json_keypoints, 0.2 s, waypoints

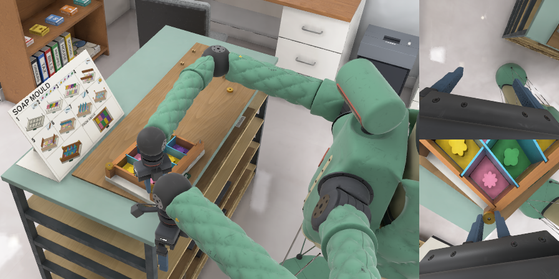R 657 206 88, 1 0 -100, -70 -71 0, 25. L 466 509 263, 0 0 -100, 0 -100 0, 110. Base. Camera 202 1159 1289, 20 -70 -68, -95 -32 5
{"right": {"points": [656.6, 206.8, 207.7, 673.1, 222.4, 87.7, 641.4, 190.5, 87.7]}, "left": {"points": [466.5, 509.7, 383.1, 466.3, 444.5, 263.2, 466.3, 574.5, 263.0]}, "base": [0.0, 0.0, 0.000]}

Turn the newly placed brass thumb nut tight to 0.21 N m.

{"right": {"points": [655.9, 206.8, 207.2, 666.7, 210.1, 87.4, 647.6, 204.3, 87.1]}, "left": {"points": [466.8, 509.7, 382.9, 466.6, 444.6, 263.0, 466.5, 574.6, 262.9]}, "base": [0.0, 0.1, 0.000]}
